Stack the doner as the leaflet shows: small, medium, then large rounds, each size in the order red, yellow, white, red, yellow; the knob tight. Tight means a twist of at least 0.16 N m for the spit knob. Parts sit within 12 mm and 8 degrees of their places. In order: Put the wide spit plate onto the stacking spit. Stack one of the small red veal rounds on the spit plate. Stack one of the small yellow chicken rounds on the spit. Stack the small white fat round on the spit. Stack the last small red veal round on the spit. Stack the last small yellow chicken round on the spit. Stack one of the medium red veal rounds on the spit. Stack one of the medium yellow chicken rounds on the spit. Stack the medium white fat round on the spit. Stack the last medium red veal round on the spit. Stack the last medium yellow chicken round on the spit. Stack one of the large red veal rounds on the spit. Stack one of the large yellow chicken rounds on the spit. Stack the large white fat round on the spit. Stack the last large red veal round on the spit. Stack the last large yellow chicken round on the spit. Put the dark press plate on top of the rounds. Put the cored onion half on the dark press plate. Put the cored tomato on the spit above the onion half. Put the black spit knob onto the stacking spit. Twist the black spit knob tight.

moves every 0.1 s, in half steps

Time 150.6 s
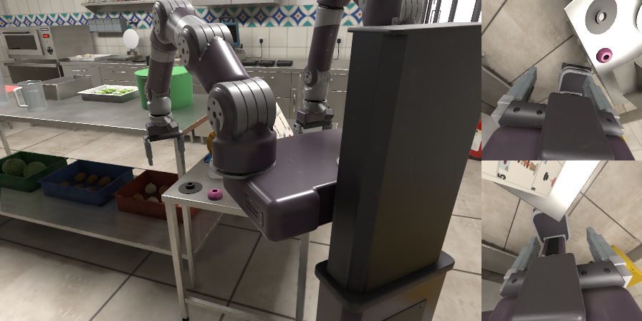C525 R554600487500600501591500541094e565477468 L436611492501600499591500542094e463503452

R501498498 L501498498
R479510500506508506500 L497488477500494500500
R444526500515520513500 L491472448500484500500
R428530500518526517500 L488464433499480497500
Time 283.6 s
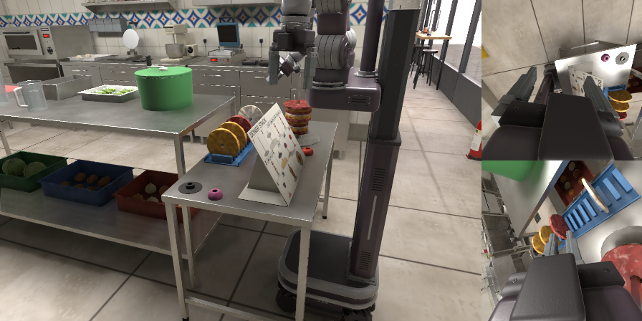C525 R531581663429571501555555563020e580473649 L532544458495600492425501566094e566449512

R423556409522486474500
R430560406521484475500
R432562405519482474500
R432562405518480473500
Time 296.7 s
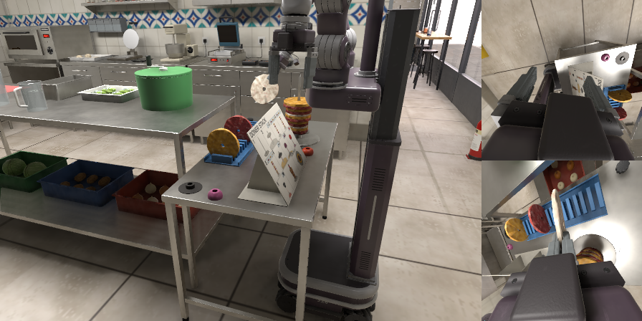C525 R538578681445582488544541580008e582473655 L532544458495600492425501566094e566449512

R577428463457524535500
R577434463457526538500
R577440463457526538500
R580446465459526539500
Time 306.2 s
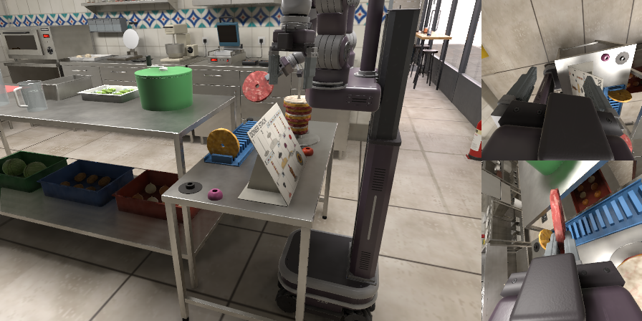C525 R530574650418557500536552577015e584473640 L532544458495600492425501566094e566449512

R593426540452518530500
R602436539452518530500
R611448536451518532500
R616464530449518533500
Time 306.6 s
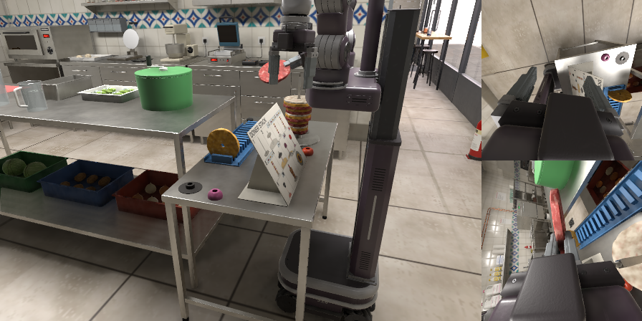C525 R556559659406533494527585544015e606472651 L532544458495600492425501566094e566449512

R621480526450516531500
R619498522451516529500
R612514518454516527500
R588526512462514522500
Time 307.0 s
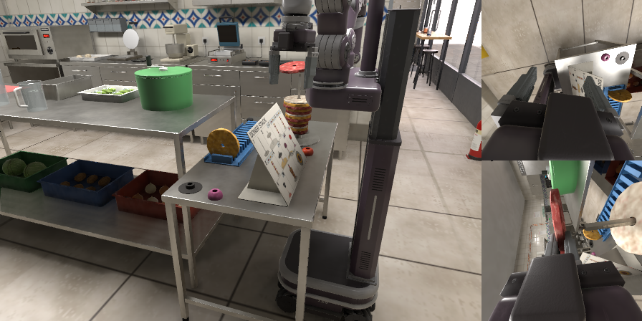C525 R582560663401512496512599509015e633484658 L532544458495600492425501566094e566449512

R558528508473510514500
R526518503486504508500
hold
R497498498
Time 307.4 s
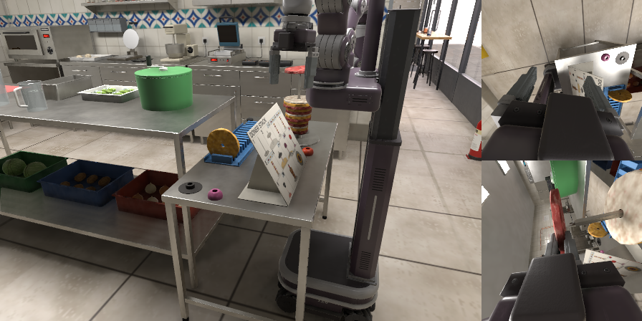C525 R587564664400507498507600500015e641492659 L532544458495600492425501566094e566449512

hold
hold
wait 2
R497496498
hold
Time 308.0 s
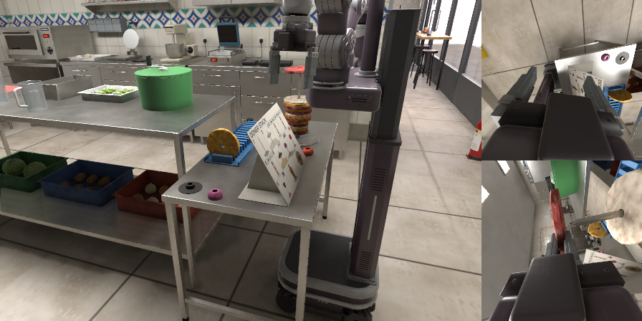C525 R587564664400507498507600500015e641492659 L532544458495600492425501566094e566449512

R498498499501500503500
hold
hold
R498506499
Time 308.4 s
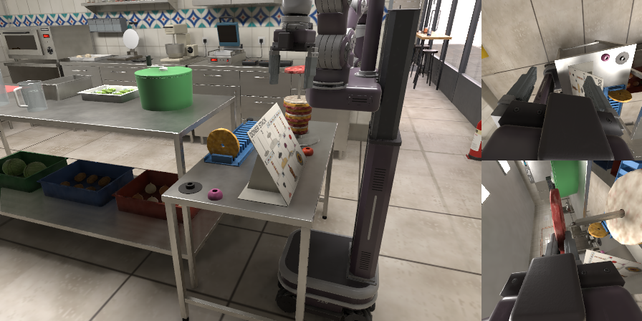C525 R587564664400507498507600500015e641492659 L532544458495600492425501566094e566449512

R498516499
R498528499
R498542499499502502500
R498562499
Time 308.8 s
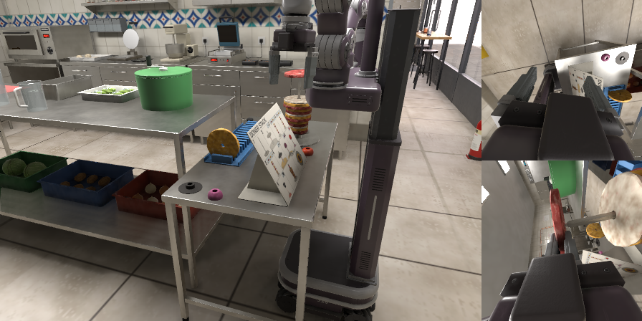C525 R587570664400506499506600500015e643499662 L532544458495600492425501566094e566449512

R498580499
R498588499
R498586499500500500500
R497566498
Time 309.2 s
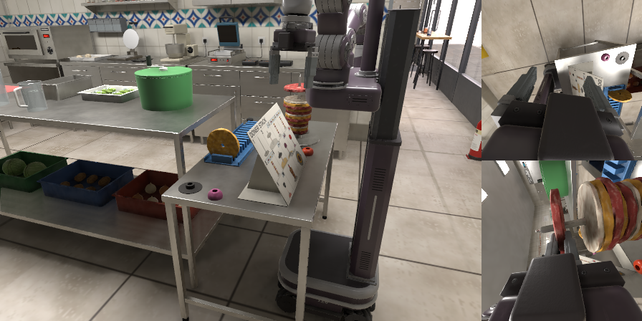C525 R587589664400506499506600500015e646518666 L532544458495600492425501566094e566449512

R497544498499500497510
R498522499501500498505
R498508499
hold
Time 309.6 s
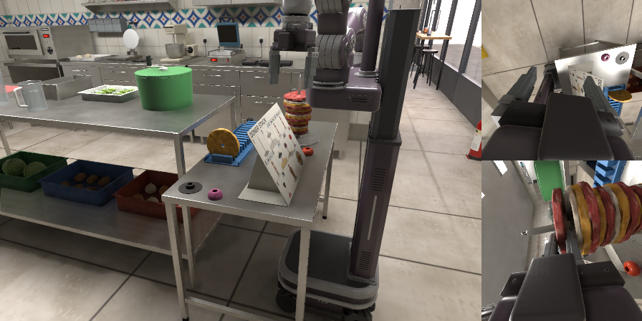C525 R587595664400506499506600500020e647524666 L532544458495600492425501566094e566449512

hold
hold
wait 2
R528496500
R551490504501500498500
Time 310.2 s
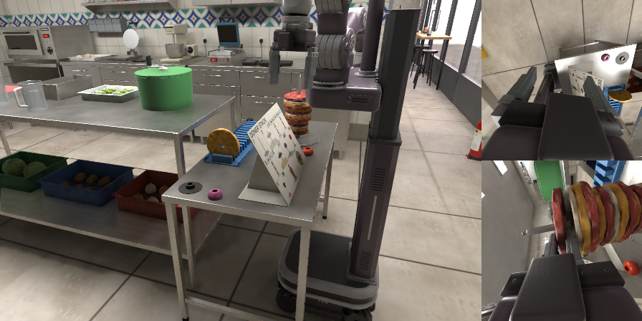C525 R589595664400507499507600500020e648523665 L532544458495600492425501566094e566449512

R541466521508496491500
R513440542515492481500
R457436551519488474500
R411446550523488472500
